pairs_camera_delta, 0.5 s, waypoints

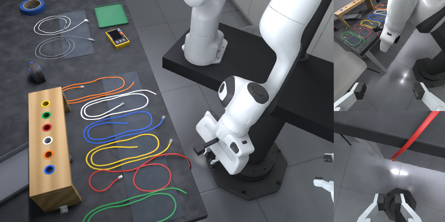R 142 150 935, -37 72 59, -50 -69 52, 16. L 390 145 707, -71 4 70, 59 -50 63, 80. Camera 1579, 1 -61 -79

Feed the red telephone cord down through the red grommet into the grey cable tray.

R: position x=-28 y=-25 z=-45 rotation rx=-1.9 ry=+5.8 rz=+12.2 grip=+24 | L: position x=+0 y=+0 z=+0
